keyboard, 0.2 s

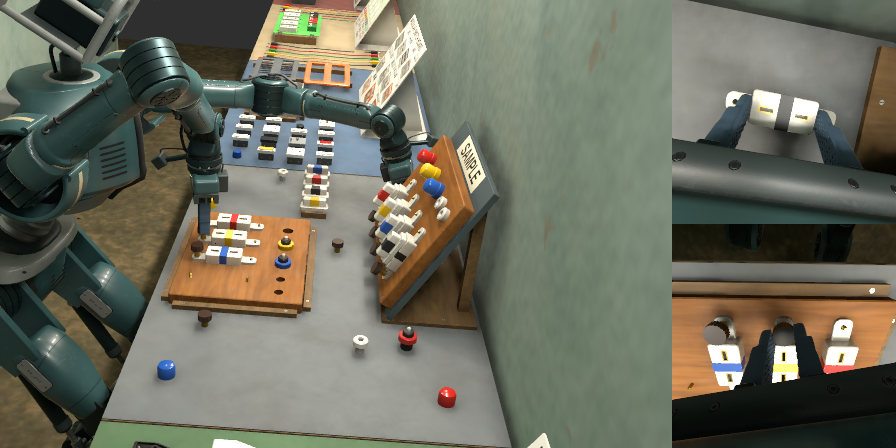R -203 737 1369, 0 100 0, -23 0 97, 22. L 236 771 1597, 36 93 -3, -8 0 -100, 68. Base. Camera 1595, 4 46 89, 100 -8 0

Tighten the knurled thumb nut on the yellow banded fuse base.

R> e26 x10 L> x10
